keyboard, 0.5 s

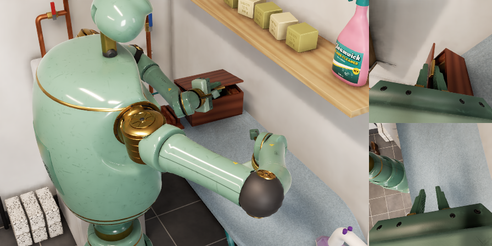R 188 1007 1131, -10 90 43, 89 -12 45, 26. L 108 989 1616, 59 17 79, 12 95 -29, 14. Base. Camera 2016, -1 58 82, 100 1 0

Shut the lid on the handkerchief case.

L> d3 f7 s5 i3 j1 x1
